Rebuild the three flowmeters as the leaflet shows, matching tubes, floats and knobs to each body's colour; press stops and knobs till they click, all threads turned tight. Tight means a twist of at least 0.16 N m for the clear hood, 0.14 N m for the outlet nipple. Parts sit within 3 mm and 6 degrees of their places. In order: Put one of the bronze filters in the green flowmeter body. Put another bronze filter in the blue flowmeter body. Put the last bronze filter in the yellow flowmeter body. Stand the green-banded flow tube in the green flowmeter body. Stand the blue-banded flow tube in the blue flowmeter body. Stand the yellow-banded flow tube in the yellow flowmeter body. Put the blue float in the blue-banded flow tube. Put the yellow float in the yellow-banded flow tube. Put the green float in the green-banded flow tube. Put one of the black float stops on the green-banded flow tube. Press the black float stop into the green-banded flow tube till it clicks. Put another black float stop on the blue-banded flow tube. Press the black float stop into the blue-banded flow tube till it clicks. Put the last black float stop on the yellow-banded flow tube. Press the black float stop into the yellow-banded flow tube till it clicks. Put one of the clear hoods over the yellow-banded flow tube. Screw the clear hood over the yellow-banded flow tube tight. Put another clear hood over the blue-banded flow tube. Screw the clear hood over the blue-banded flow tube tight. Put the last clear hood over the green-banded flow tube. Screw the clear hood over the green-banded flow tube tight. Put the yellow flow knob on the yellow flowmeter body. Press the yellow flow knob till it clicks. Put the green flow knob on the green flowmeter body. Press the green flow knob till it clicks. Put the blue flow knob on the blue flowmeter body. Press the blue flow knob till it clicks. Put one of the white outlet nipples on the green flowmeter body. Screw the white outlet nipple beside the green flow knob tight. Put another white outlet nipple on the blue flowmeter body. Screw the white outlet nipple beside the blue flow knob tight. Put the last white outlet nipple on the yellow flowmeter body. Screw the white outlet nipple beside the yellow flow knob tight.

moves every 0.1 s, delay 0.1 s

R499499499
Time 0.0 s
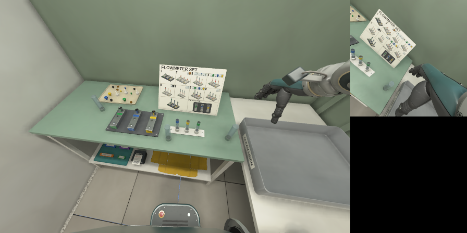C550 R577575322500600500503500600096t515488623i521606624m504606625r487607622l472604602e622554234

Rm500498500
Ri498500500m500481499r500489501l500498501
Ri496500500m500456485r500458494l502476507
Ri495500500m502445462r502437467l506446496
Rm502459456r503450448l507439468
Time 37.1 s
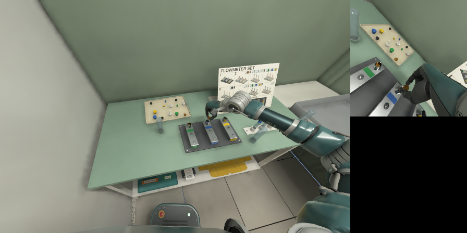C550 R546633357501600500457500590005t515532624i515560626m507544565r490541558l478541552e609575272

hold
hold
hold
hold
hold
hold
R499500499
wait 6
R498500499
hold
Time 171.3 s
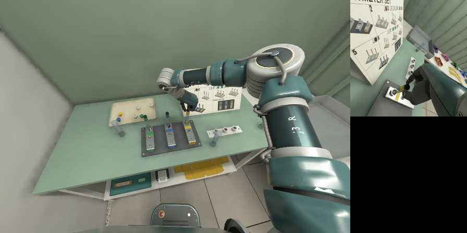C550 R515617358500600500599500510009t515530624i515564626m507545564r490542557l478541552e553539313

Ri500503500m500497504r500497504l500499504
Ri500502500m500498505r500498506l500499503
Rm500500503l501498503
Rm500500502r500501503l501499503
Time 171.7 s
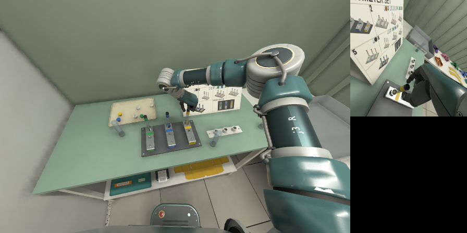C550 R515617358500600500599500510014t515526624i515568626m507543568r490540562l478540555e553539313

Rm500500502r500500502
Rr500500502l500500502
Rm500500502
R499498499m499500502l500500501
R499495499m499500502
R499491499m500500502
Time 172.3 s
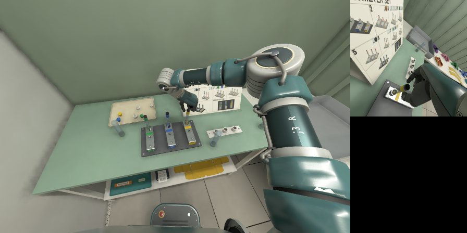C550 R515617358500600500599500510014t515526624i515568626m507543571r490540566l479539559e553539313

R498488498
R496489498m500501502
R492492498
R488496498
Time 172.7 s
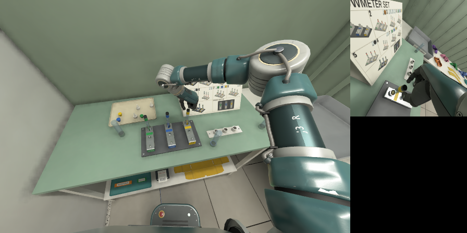C550 R515613358500600500599500510014t515526624i515568626m506543573r490540566l479539559e554537313

R486498497
R489501497
R493502497
R496503498
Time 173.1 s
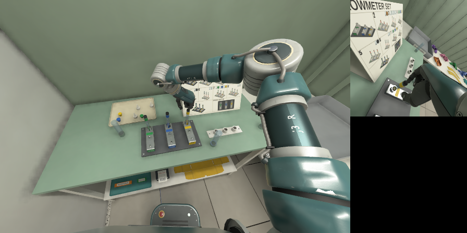C550 R510612357500600500599500510015t515526624i515568626m506544574r490540566l479539559e550537313

R498504499
R499505499
R499506499
R499507499
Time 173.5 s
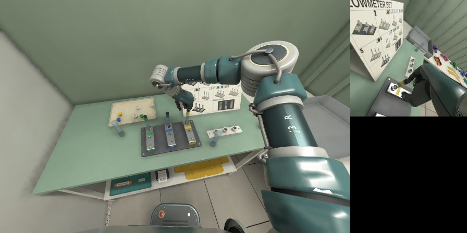C550 R509613357500600500599500510014t515526624i515567625m506544574r490540566l479539559e549538313

R499509499499500501500
R499510499i499503500
R499511499i499504501
hold
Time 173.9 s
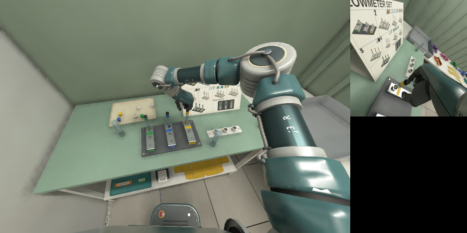C550 R509614358501600500600499510013t515526624i516564624m506544574r490540566l479539559e549539314

Ri499507502
R499510497
Ri498509503
Ri498509503
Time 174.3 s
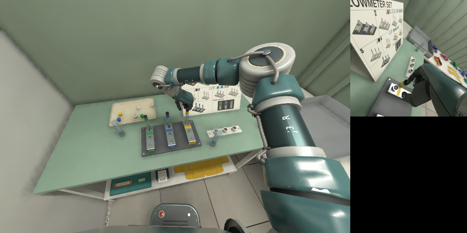C550 R510614358501600500600499510013t515526624i516564624m506544574r490540566l479539559e549539315

Ri498510503
Ri499508502
hold
R499511498
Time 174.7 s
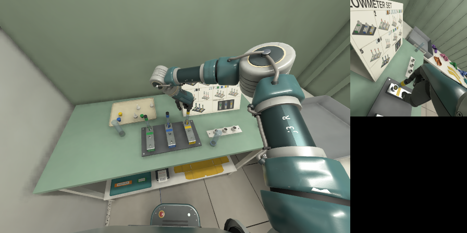C550 R510614358501600500600499510015t515526624i515568626m506544574r490540566l479539559e549539315

R499508498
R499505498
R499502498
R499499497i500504501
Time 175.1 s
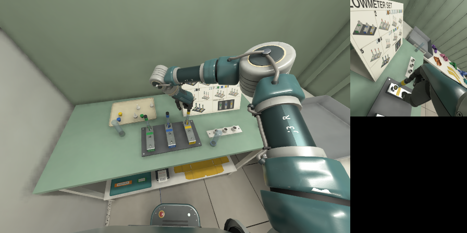C550 R510614358501600500600499510016t515526624i514571626m506544575r490540566l479539559e549538314

R499497497i500501500
R499495497i500499499
R499492498i500497499
R499489498i500496499
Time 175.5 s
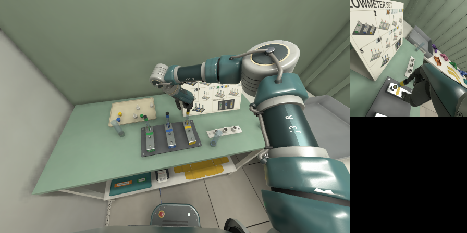C550 R509612357500600499599500510017t515526624i514572626m506544575r490540566l479539559e550538313

R499485499i500496499
R499482499500500499500
R499482499
R499485499i500499500
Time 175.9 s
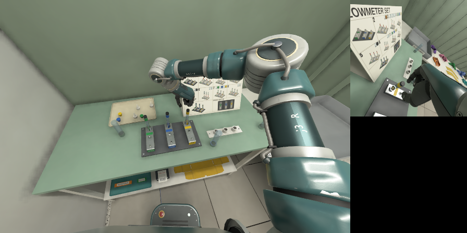C550 R509606357500600499600500510015t515526624i515568625m506544574r490540566l479539559e550535312

R499490499
R499493499
hold
hold
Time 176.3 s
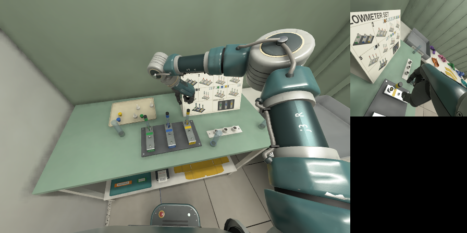C550 R509602357501600499600500510015t515526624i515568625m506544574r490540566l479539559e550532312

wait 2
Rt500495501i501506501m500500505
Rt500483502i501517502m499506525
Rt500471501i504527501m499531545
Rt500469498i506528498m501554542
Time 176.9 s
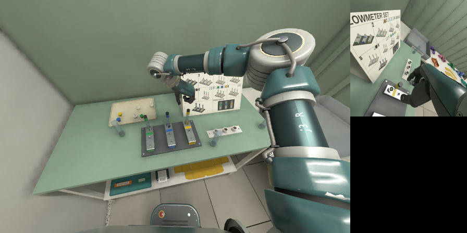C550 R509602357501600499600500510032t515515626i516581627m504545591r490540566l479539559e550532312

Rt500478497i503517498m502551525
Ri503510497m500533505
Ri503505499m500515500
hold
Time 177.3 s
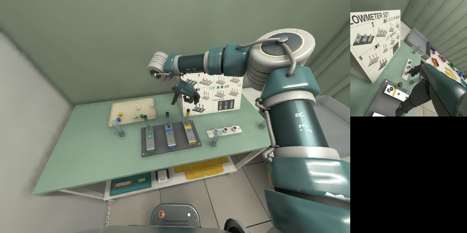C550 R509602357501600499600500510096t515488623i522604625m507601626r490540566l479539559e550532312

hold
hold
hold
R499494499t500506501i500495501m500499499
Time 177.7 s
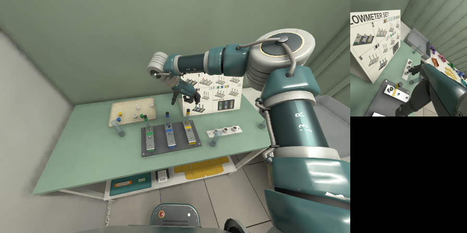C550 R509602357501600499600500510096t515488623i524606624m506606626r490540566l479539559e550532312

R501487499501499500500t500513502i500490502m500493500
R509479498501498500500t500517502i500485501m500489500
R519476498500496500500t500514500i500488500m500488500e516477489
R535479499500494500500t500511500i500490500m500488500e526473484
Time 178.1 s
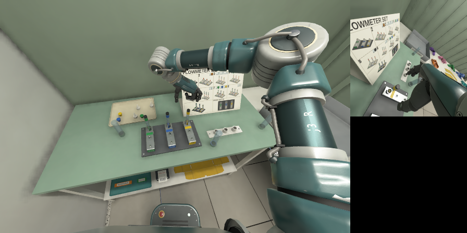C550 R512596357501600500599499512077t515502625i524593626m506597625r490540566l479539559e552530311

R547486499500492500500t500511500i500490500m500488500e538480481
R555493498500491500500t500509500i500489500m500488500
R556497499500490500500i500491500m500489500
R555501499500490500500t500503500m500495500
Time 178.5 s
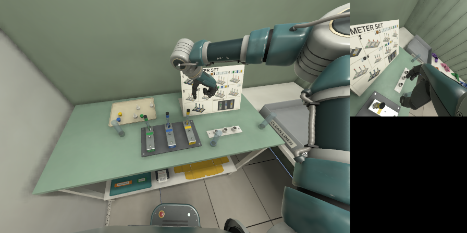C550 R532591357500600500597500524051t515515625i524580626m506582625r490540566l479539559e567521303

R554503499500489499500t500499500i500499500m500499500
R554504498500489499500t500505499i500497499m500498499r500500499l500500499
R555504498500488500500t500501500i500499500m500498500r500500501l500500501
R556505499500488500500t500502500i500498500m500498500r499500500l500500501
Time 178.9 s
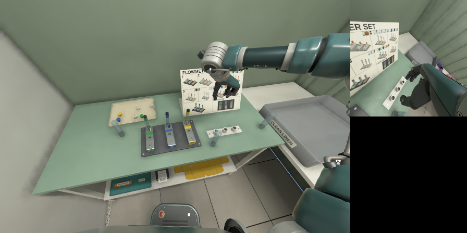C550 R555593357500600499592500538043t515518624i524575625m506578625r490540565l479539559e586523292

R556506499500488500500t500499500i500501500r500500501
R554506499500488500500e538522465
R554506499501488500500t500499500e534524465
R555506499501488499500e532530464
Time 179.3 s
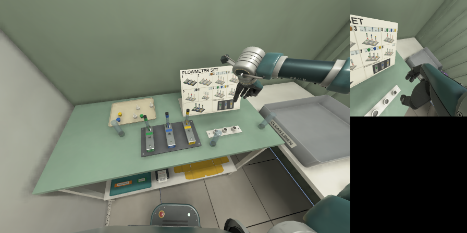C550 R578596357500600499584501554043t515518624i524576625m506576625r490540566l478539560e603530278

R555506499501488499500
R555508499500488500500
R555509499500488500500
R554510499500489500500
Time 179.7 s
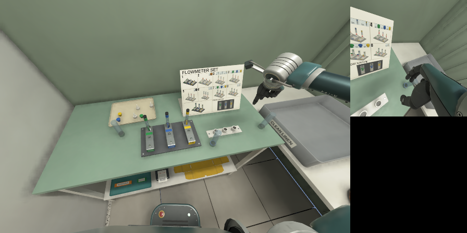C550 R601599357500600499573501568044t515517624i524576625m506576625r490540566l478539560e614540264

R553512499501490500500
R551514499501490500500
R547517499501491499500
R539520499501493499500
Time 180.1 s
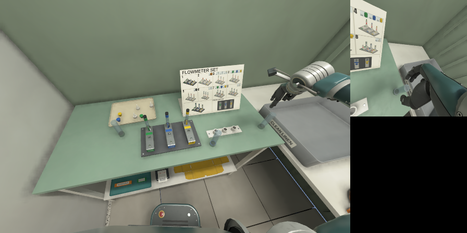C550 R623605357500600499562501578044t515517624i524576625m506576625r490540566l478539560e618546255

R530521499501495500500
R518521499500496500500
R508520499
R501515499
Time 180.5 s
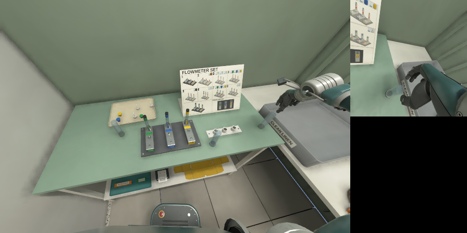C550 R634614357500600499557501582044t515517624i524576625m506576625r490540566l478539560e618550254

R499509499
R499504499
hold
hold
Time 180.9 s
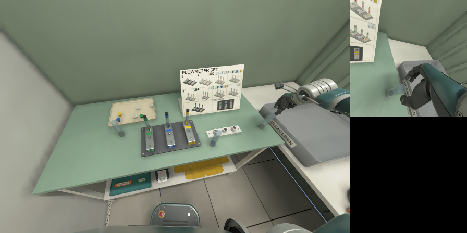C550 R635618357500600499557501582044t515517624i524576625m506576625r490540566l478539560e618550255

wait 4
R498498499
hold
hold
hold
R499503499
R499508499
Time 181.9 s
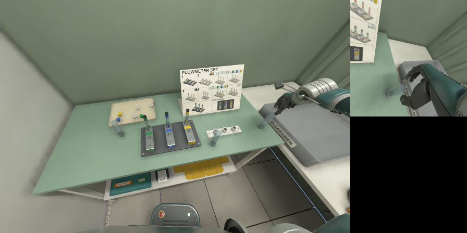C550 R635617357500600499557501582044t515517624i524576625m506576625r490540566l478539560e618550255

R499513499
R499517499
R499517499
R498514499t500503500i500497500m500497500
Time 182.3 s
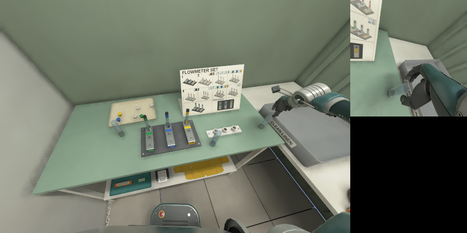C550 R635623357500600499557501582044t515517624i524576625m506576625r490540566l478539560e618551256

R498509499t500505500i500495500m500495500
R499505498m500495500
R499502498t500504500i500495500m500495500
Rt500504500i500495500m500495500
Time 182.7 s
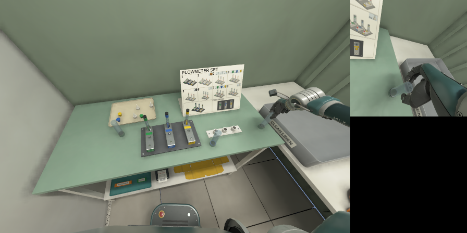C550 R635627357500600499557501582035t515522624i524571625m506571625r490540566l478539560e618552257

Rt500504500m500495500
Rt500504500i500495500m500495500
Rt500501500i500495500m500499500
Rt500499500i500495500
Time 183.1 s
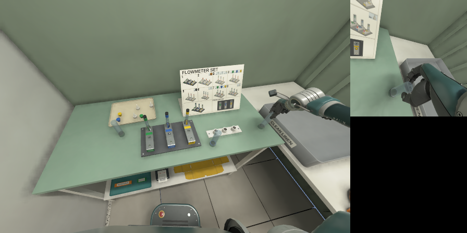C550 R635627357500600499557501582027t515524625i524566625m506567626r490540566l478539560e618552257

Rt500505499i500499499m500497499r500500499
Rt501513497i499498499m500495498r500500497l501501498
R499498499t501512498
R499493499t501511498i499496499m500495498r500500497l501500497
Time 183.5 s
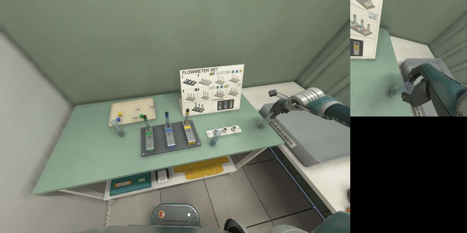C550 R635627357500600499557501582025t515526624i524566625m506566625r490540565l479539559e618552257

R497485499501499500500i499495499m500494498r500500497l500500497
R491476498501498500500r500500497
R484469498500496500500t501511497i499494498r500500497l500500498
R472465499500494500500r500500497l500501498
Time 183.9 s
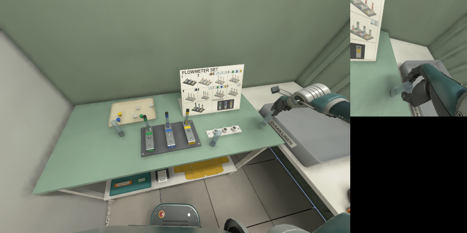C550 R633621357500600500555500583025t515526624i523566625m506566625r491540561l479540555e618552255

R460465499500492500500t501512497l500501498
R452468499499491500500m500493498r500501498l500501498
R449471499499490500500t501514497r500501498l500501498
R447473499500489500500t501515496i499493498m500492497l500501498e498490504
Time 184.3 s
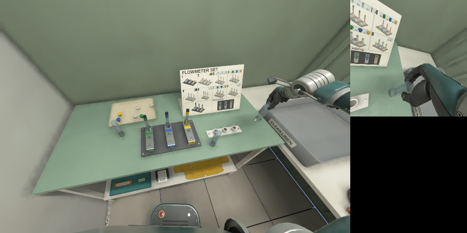C550 R617607357501600499545500589025t515526624i523565625m506566625r491540558l479541553e619550253

R447476499500489500500r499501499
R446477499500488500500
R445479499499488500500r499501499
R445479499499488500500
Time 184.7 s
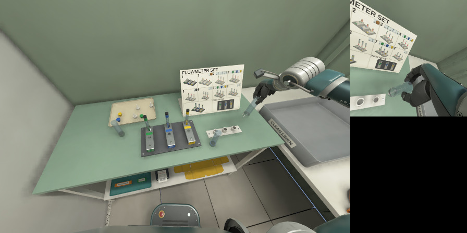C550 R595598357501600500530500595024t515526624i523565625m507566625r490541557l478542551e618546255

R445479499500487501500
R445479499500487501500r500502499e491486517
R445480499500487500500e489484519
R445480499500488500500e488484520
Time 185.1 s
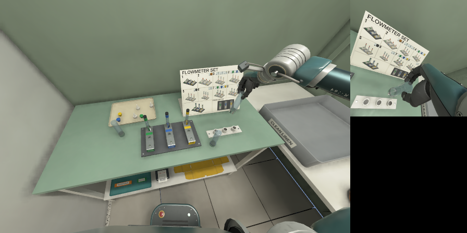C550 R573589358501600500513500599024t515526624i523565625m507566625r490543556l478542551e615541262

R445480499500488500500e486486522
R445480499500488500500e484485523
R444481499500488500500e482483523
R444483499500489501500
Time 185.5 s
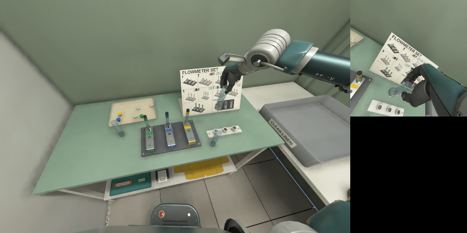C550 R551582358501600499495501600024t515526624i523565625m507566625r490543556l478542551e609535271

R444484499500490501500
R446488499500491500500
R447492499500491500500
R453499499500492500500e477491521
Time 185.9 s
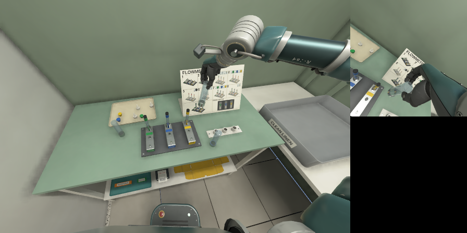C550 R529576358501600500481501598024t515526624i523565625m507566625r490543556l478542551e600528281

R461505499500494501500e480494517
R475513498500496501500
R487517498
R495515499500499500500
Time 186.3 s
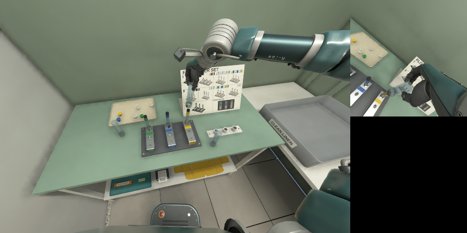C550 R515579358501600499473501596024t515526624i523565625m507566625r490543556l478542551e592525289

R498509499
R498504499
hold
R499500499
